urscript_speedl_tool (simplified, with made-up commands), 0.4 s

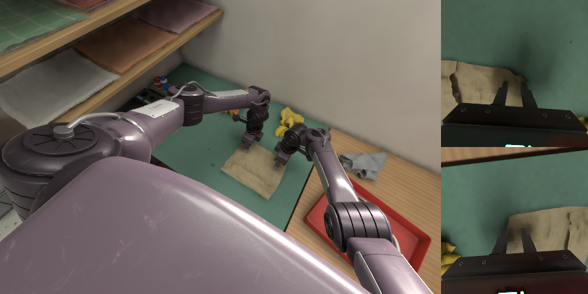R 266 729 350, -1 100 -2, -57 -3 -82, 28. L 137 734 443, -2 100 -3, 57 3 82, 28. Base. Head 35 59. Camera 749, 0 86 51, 100 0 0

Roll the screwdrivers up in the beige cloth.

right: speedl(in_tool([0.002, -0.006, 0.009, -0.04, 0.00, -0.02]), a=5)
right: rq_move(191)
left: speedl(in_tool([0.000, 0.024, 0.001, 0.00, 0.00, 0.00]), a=5)
left: rq_move(191)
set_base([0.000, 0.000, 0.000])
set_head([0.00, 0.00])
